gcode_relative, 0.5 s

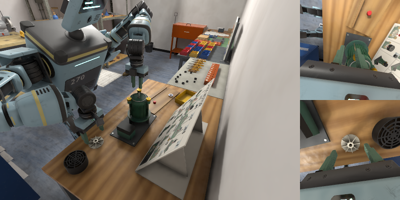R 404 -239 59, 0 0 -100, 1 -100 0, 80. L 446 61 177, 1 -1 -100, 100 1 1, 32. Base. Camera 821 -519 579, -37 73 -58, 88 47 4

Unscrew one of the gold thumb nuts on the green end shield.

T1 G91 G1 X-0.3 Y0.2 Z9.3
T2 G91 G1 X5.3 Y-31.4 Z0.7 A-0.1 B0.1 C0.1 S31.4
